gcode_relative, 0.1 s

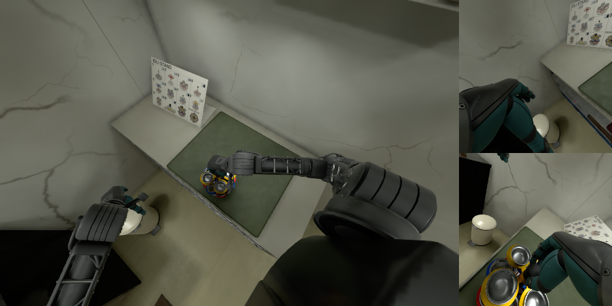R 394 -194 1012, 0 1 -100, 99 15 0, 24, tips 15 26 124, 24 65 125, 6 66 125, -10 42 56. L 526 102 1107, 0 0 -100, -100 0 0, 96, tips 15 12 123, 21 -106 124, 4 -106 125, -13 -107 122. Base. Camera 201 -48 1673, 29 -35 -89, -76 -65 0

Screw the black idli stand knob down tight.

T1 G91 G1 X0.0 Y0.0 Z0.0 A0.1 B0.1 C-10.9 S9.0
T1 M100 (thumb) -0.7 -3.6 1.5
T1 M100 (index) 0.1 1.3 0.4
T1 M100 (middle) 0.2 1.9 0.5
